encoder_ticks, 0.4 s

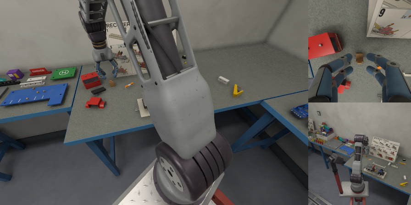R joints 10 31 96 0 52 107, 883 -104 876, 1 0 -100, -45 -89 0, 33, tips 18 -25 147, 18 25 146, -18 25 147, -18 -25 147. Torso joints 300. Base. Camera 299 134 1271, 48 -48 -73, -71 -70 0
2165,2404,3140,2045,2645,3264,33,18,-25,147,18,25,146,-18,25,147,-18,-25,147,300,0,0,2048

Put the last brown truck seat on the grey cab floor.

2165,2410,3142,2047,2639,3265,33,18,-24,147,18,25,146,-18,25,146,-18,-25,146,300,0,0,2048
